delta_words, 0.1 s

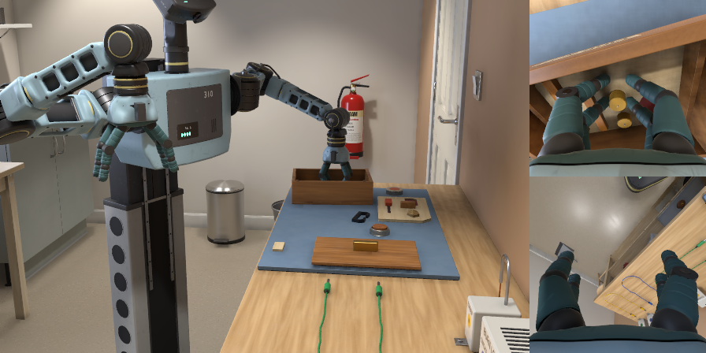R -237 259 1073, 0 100 0, 87 0 50, 112, tips 19 -66 131, 19 66 131, -19 66 131, -19 -66 131. L 226 529 1910, 0 100 0, 95 0 -33, 19, tips 19 18 131, 19 -18 131, -19 -18 131, -19 18 131. Base. Camera 1393, 0 25 97, 100 1 0

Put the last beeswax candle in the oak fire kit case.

R tipaway 0 L down 3 tipaway 0 open 15t500509500i500491500m500501497r500499497 B500500500
